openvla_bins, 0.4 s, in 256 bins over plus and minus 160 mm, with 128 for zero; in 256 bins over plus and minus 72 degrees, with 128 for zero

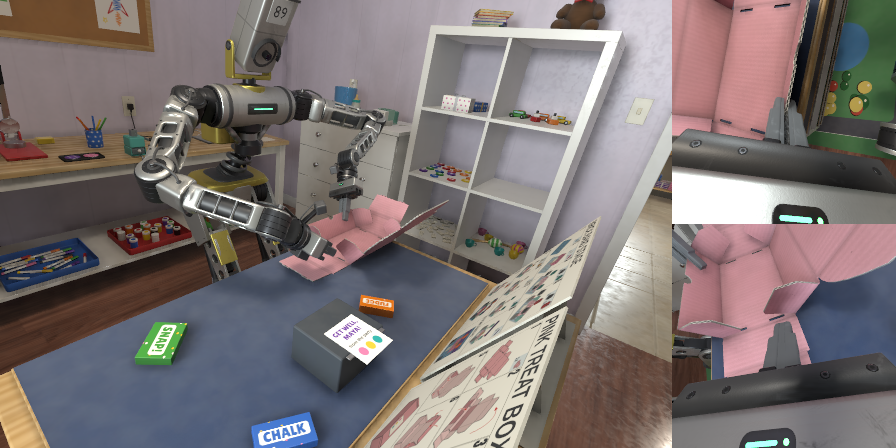R -14 69 903, 56 33 76, 67 37 -65, 0. L 25 -21 1140, -8 96 -28, -73 13 67, 3. Base. Camera 494, 11 -91 -41

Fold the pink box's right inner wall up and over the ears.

63 142 94 129 118 124 0 131 119 127 121 126 133 0 128 128 128
